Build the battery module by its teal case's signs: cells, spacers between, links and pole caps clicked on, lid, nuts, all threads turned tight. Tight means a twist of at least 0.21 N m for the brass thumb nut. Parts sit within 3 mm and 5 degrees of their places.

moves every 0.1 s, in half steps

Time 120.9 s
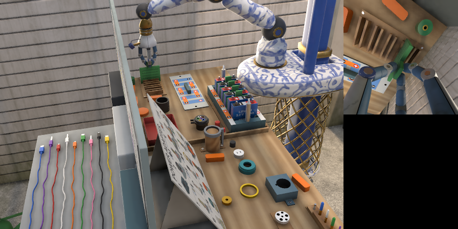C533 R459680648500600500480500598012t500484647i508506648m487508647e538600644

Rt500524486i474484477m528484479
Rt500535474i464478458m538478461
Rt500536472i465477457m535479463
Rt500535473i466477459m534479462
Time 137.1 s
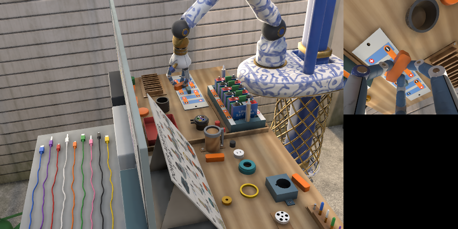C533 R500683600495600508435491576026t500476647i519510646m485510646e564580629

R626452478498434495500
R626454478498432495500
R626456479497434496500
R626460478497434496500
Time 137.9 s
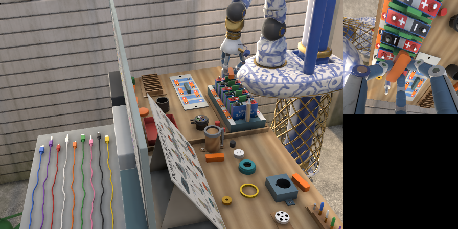C533 R551668591493600501401493492026t500475647i519510646m485510646e599565645

R548518491499470497500
R520516497499486497500
R505506498
hold
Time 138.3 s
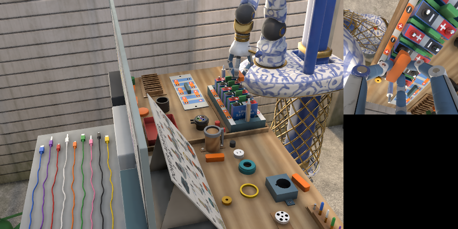C533 R557671590494600499402494479026t500475647i519510646m485510646e600564646

hold
R500502500500500500500
R500504500
R500508500501500503500
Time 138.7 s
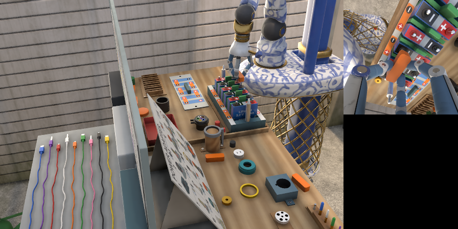C533 R557671589494600499402494479026t500475647i519510646m485510646e600565645

R500508500
R503508499
R503508499499502502500
R500508500
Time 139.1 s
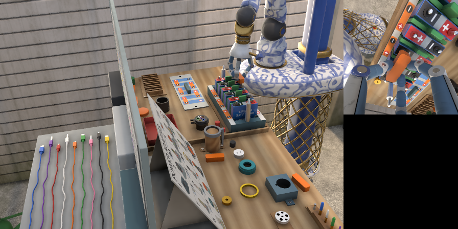C533 R557673589492600499402492479026t500475647i519510646m485510646e599565645

R500508500
R500510500
R500510500
R500508500i499497499m502495499
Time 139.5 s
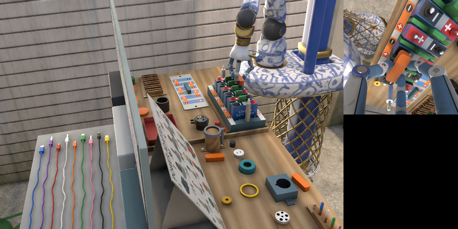C533 R557675589492600499402492480026t500475647i519510646m485510646e598565644

R500508500
R502510501
R500510500
R500506500
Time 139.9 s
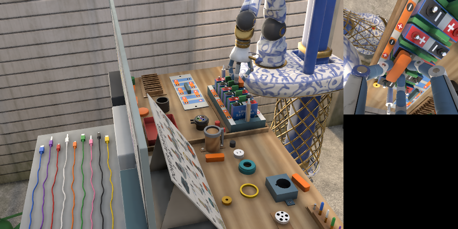C533 R557677589492600499402492480026t500476647i518510646m484510647e597565643

hold
R502502501
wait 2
Rt500502499i500498500m501497499
R502500501t500499500i500499500m500499500
R502498501i501500500m499500500
R500496500t500498500i502501500m498501500
R500484500t500498500i503501500m497501500
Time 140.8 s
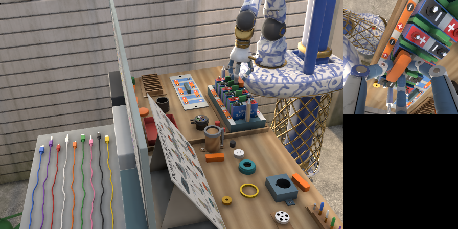C533 R557677589492600499402492480029t500474646i519512646m484511647e597565643

R502472501t500497500m497501500
R511474501500500496500t500498500
R519486503501500489500t500501500m495502500
R520496501501500489500i501501500
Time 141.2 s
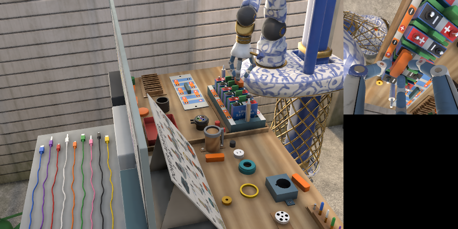C533 R560673590495600499402495480034t500472647i522512646m481512647e600565645

R517502502500500491500
R511510501501500494500
R504518502
R500522500i501500500
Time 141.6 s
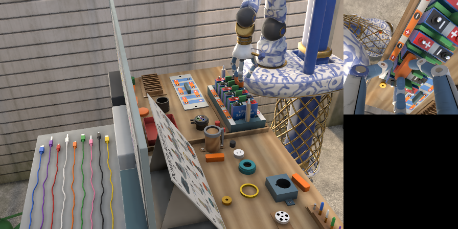C533 R562674590500600500402500480036t500474646i522513646m477513646e599565645

R502522501
R502522501
hold
Ri500501502m499501502
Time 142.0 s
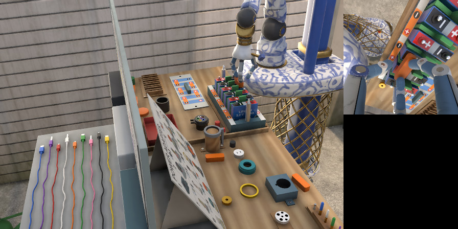C533 R562675590498600500402498480036t500474646i523512645m477512645e599565644

Ri500502502
R502516501i500502503
R502500501m499502503
R499482502t500502500i500501502m500501502
R479470501500500500500t500505500i496498500m503498500
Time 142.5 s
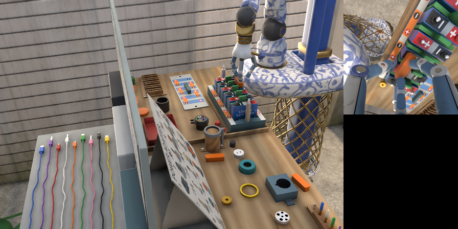C533 R562672590500600500402500480036t500475646i523514648m477514647e600565645

R455466504499500502500i494496499m506496499
R419480505499500506500t500505500i494496499
R388496507497500510500t500505500i495497500m505497500
R374508509498500512500t500505500i496497500m504497500
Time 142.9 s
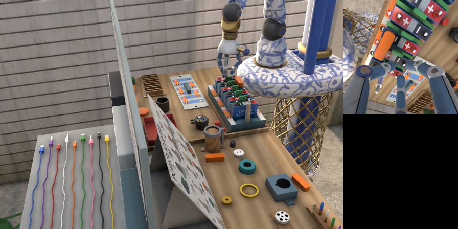C533 R543669591495600498402495480022t500481646i516510647m483510647e595565644

R369516509498502512500t500505500i496497500m504498500
R367520508497502514500t500505500i495497500m505497500
R367522510496500516500t500505500i495497500m505498500
R368524511498500517500t500505500i495497500m505497500
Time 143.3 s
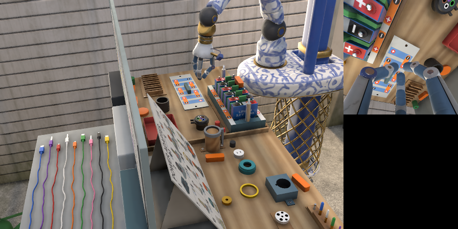C533 R515673593486599497403486481011t500487647i511506647m488507647e581570638

R367524510497500514500t500505500i495497500m505497500
R367526508497500514500t500505500i495497500m505497500
R369528509496502516500t500505500i495497500m505497500
R369528509496502516500t500505500i495497499m505497499
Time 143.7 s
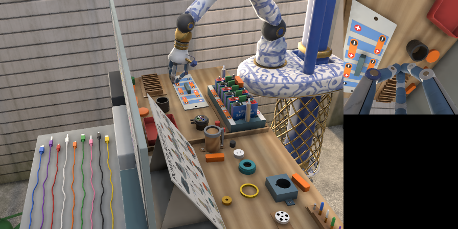C533 R487678595477597495404477482001t500492647i507504648m492505647e565578634

R367528508496500516500t500503499i495497498m504498498
R367528510496500516500t500505497i493496496m506496496
R369528509496500516500t500505497i493496496m507496496
R376526508496500516500m506496497
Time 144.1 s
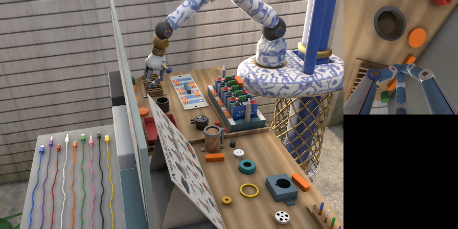C533 R460684597469595494407468482000t500493647i506504648m493504647e549591632

R386526506497500514500
R414520505498500512500
R442512504
R472504501499500506500
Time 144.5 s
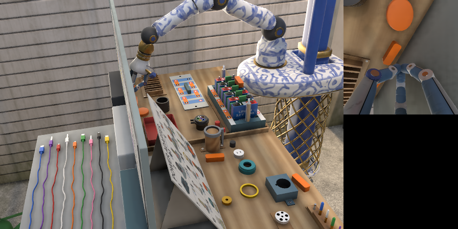C533 R444687598463593493409462482000t500493647i506504648m493504647e539604631

R489502499
hold
Rt500504498
R500502500
R502514501
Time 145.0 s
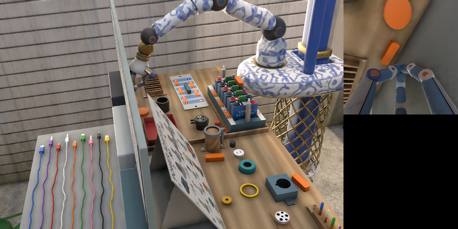C533 R443688598462592493410461483000t500493647i506504648m493504647e538605631

R502526501
R502530501m506497497
R502526501i494497497
R502524501
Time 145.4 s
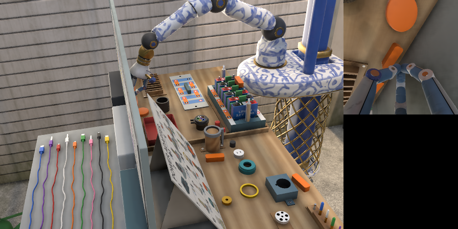C533 R443693598462592493410461483000t500493647i506504648m493504647e537607631

R500524500
R500522500
R500520500
hold
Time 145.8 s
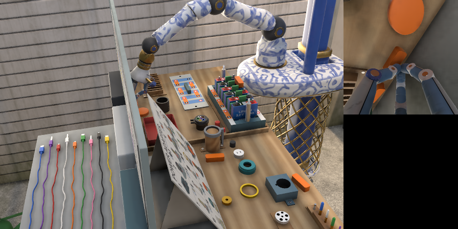C533 R443698598462592493410461483000t500493647i506504648m493504647e536609630

R500504500
Rt500503498
hold
R502502501
R506502501
R512502502
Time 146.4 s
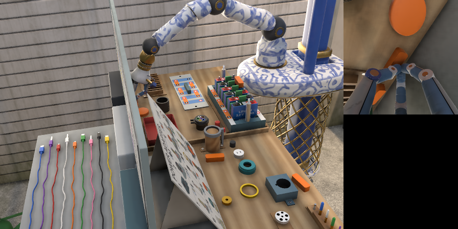C533 R444699598462592492410461483000t500493646i506504648m494504647e536609630

R516502504i494497497
R518502505
R518502505
R514502503
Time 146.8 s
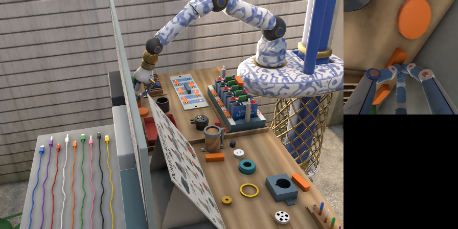C533 R447699599461592492410461483000t500493646i506504648m494504647e538605631

R508502502i494497497m505497497
Rt500502499
hold
Ri495498497
R500498500
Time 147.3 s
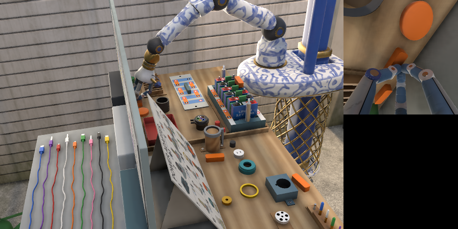C533 R448699599462592492410461483000t500493646i506504648m493504647e539604631

R500494500
R500488500
R499482502
R499480502
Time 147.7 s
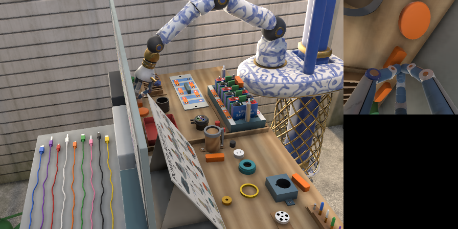C533 R448697599462592493410461483000t500493646i506504647m493504647e540603631

R498480499500502496500t500496500i501501499m499500499
R498480499500502491500t500484501i513508500m488507500
R497480501502504483500t500477500i520512500m481511500
R496480500505504478500t500480500i519511500m482511500
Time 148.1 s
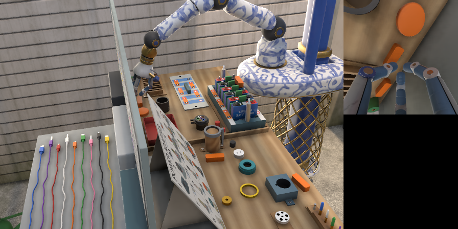C533 R448692599468594494407467484020t500480647i515509647m486509647e538605631

R496480498505504473500i512507500m488507500
R498482499505504473500t500496500
R497482501504504479500m498501500
R500484500503502486500t500501500
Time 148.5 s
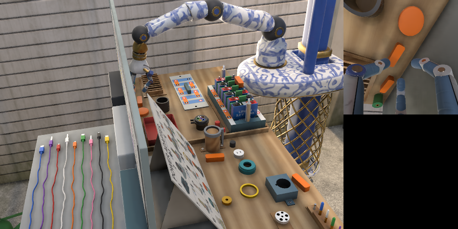C533 R448688599485599498402485486046t500468647i527516647m474515647e533617630

Ri500499500
R500496500
hold
hold
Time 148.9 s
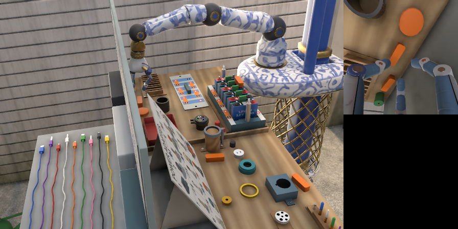C533 R448687599488599498402488486045t500470647i527515647m474515647e532620629

R500516500
R502530501
R503536499
R501536498
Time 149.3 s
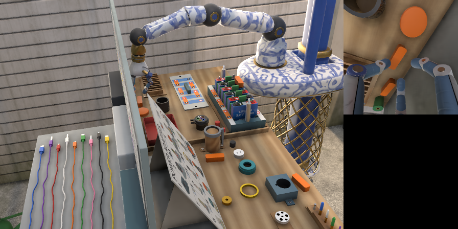C533 R448692599488599498402488486045t500470647i527515647m474515647e531621629

R500536500
R500534500t500503500i497498500m502498500
R502532501t500505500i495497500m504497500
R502528501i495497500
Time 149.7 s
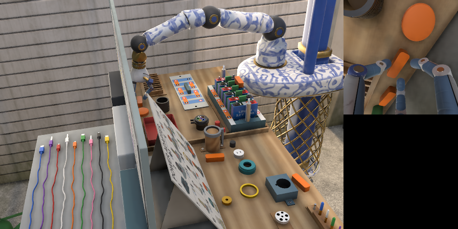C533 R448699599488599498402488486040t500472646i525514647m475514647e531623629

R500516500t500505500i495497500m505497500
Rt500505500i495497500m505497500
Rt500505500i495497500
Rt500499500i494497500m505497500
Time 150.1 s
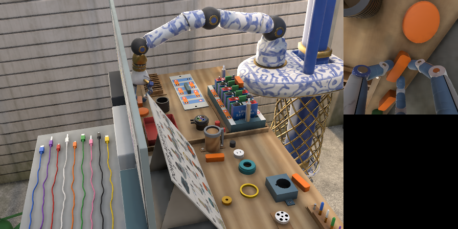C533 R448702599488599498402488486031t500476647i520512648m480512647e530624629

Ri494496499m505497499
Ri493495498m506496499
Ri494495499m506496500
Ri494496499
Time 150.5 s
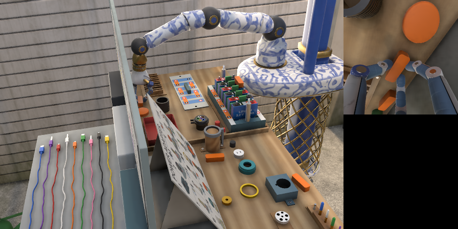C533 R448701599488599498402488486025t500473647i515509647m484509647e530624629

Rm501499499
Ri494496499
Ri494496499m499500499
Ri494495499
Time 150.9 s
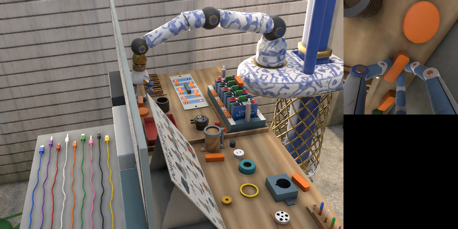C533 R448701599488599498402488486023t500473647i511508648m485509646e530624629

Ri493494498
Ri493494498
Rt500505498i494494496m504498498
Rt500507498i493494495m505497498
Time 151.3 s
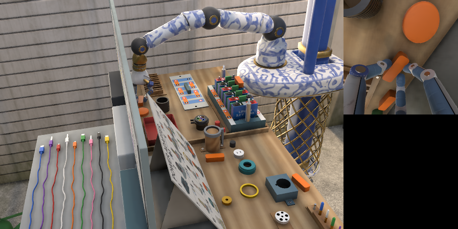C533 R448701599488599498402488486021t500472647i508508649m485508646e530624629

hold
Rt500506498
hold
Rt500504499i497495498
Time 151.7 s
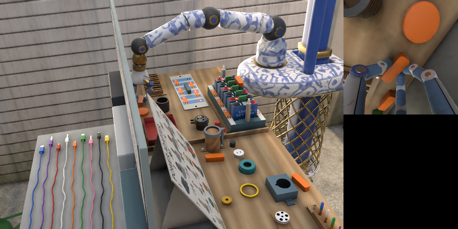C533 R448701599488599498402488486018t500473647i506508647m489506645e530624629

Rt500502500i499498500m501500500
Rt500499500i501500500m499500500
Rt500499500i501501500m498501500
Rt500498500i502501500m497501500
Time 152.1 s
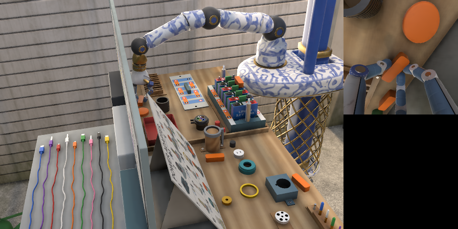C533 R448701599488599498402488486020t500471647i507509648m488507645e530624629

Rt500498500i502501500m497502500
Rt500495499i507502499m493504500
Rt500493499i514505499m489507501
Rt500496499i516506499m489506501
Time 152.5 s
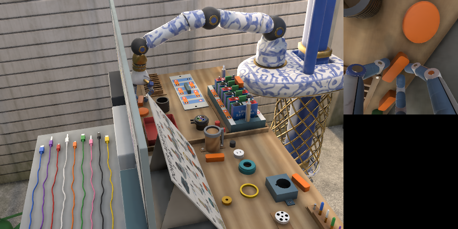C533 R448702599488599498402488486031t500467647i513511647m482510645e530624629

Rt500499500i513504500
Rt500503500m496502501
Rt500505500
R500496500
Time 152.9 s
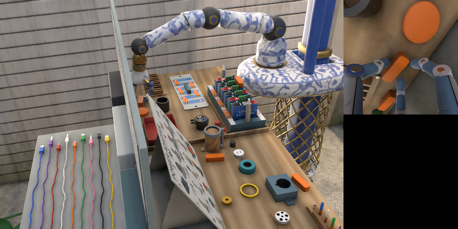C533 R448702599488599498402488486045t500467647i525515647m475515647e530624629

R500484500
R502466501500502500500
R505446503500506500500
R509438505500510500500
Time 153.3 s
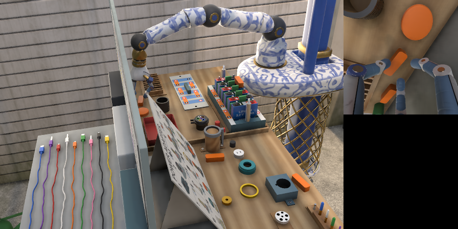C533 R449697599488599498402487487044t500470646i526515647m474515647e531620629

R514446507500518500500
R516462508500520500500
R512480506501514498500
hold
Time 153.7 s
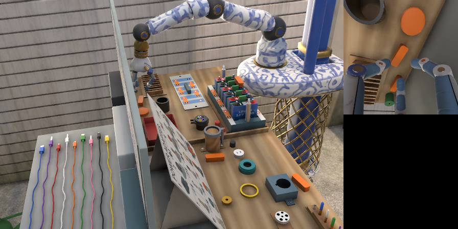C533 R452687600487599500401487499044t500470646i526515647m474515647e534613629

hold
hold
R496514500499500497500
R492532498500500496500
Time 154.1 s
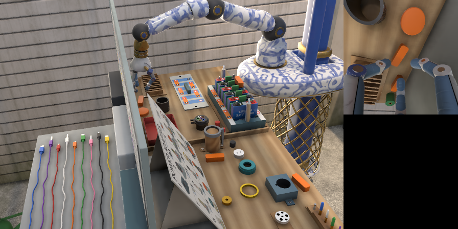C533 R452687600489599500401489500044t500470646i526515647m474515647e534615629

R489542499500500496500
R492540498500500496500
R494538499500500496500
R496538500t500502500i497498500m503498500
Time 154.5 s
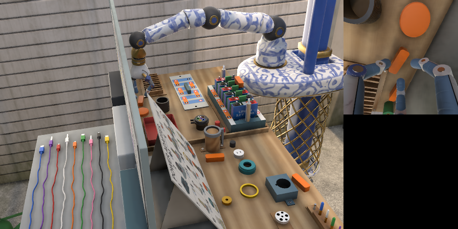C533 R450696600492600500400492500044t500470646i526515647m474515647e530625628

R498536499t500505500i495497500m505497500
R500528500
R500518500t500505500i495497500m505497500
R500506500498500499500t500505500i495497500m505497500
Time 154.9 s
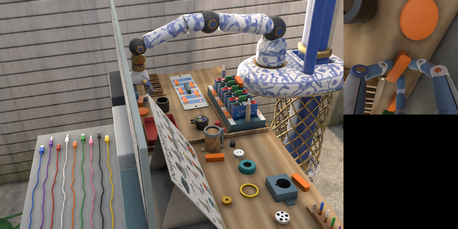C533 R450702600493600500400493500033t500475646i521512647m479512647e529628628

Rt500505500i495497500m505497500
Rt500499500i495497500m501500500
Ri494496499
Ri494496499m499500499
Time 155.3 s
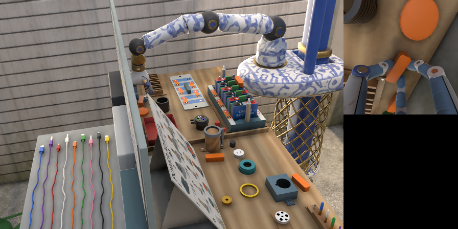C533 R450702600493600499400493500029t500475647i517511648m481512647e529628628

Rt500501499i498498499m502498499
Rt500506498i496497497m506496497
Rt500507498
Rm505497498
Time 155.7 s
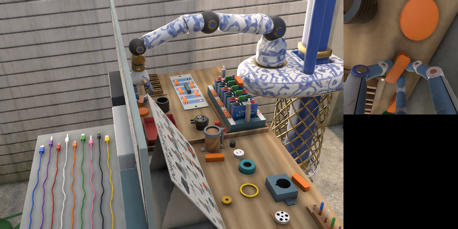C533 R450702600493600499400493500025t500475646i515510646m484510646e529628628

Rt500505499i496496498
hold
R500496500
R500480500
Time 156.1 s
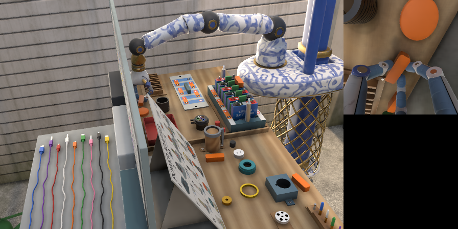C533 R450702600493600499400493500024t500475647i514510646m485510645e529628628

R504462497
R521440486500498500500
R542426470
R570426451501496498500
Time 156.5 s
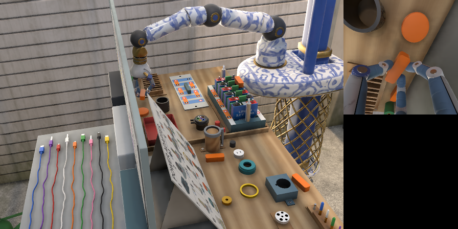C533 R454691597493600499400493499023t500475647i514510646m485510645e533618627

R592438440501494498500
R607450436501494498500
R614460437502494496500
R619466440502494496500
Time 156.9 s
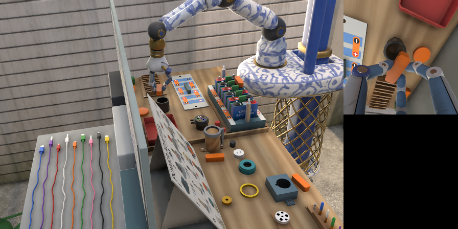C533 R475680584493600500400493495023t500475647i514510646m485510645e547598624

R621472445502494496500
R624474452500494496500
R626476457500492496500t500505498i498496499m501497500
R628478463
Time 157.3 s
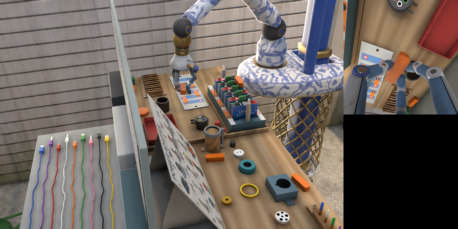C533 R501675574495600500401495490024t500475647i514510646m485510645e562584623

R629480468502494496500
R633482474502492496500
R633484479502492496500
R633484486500494496500
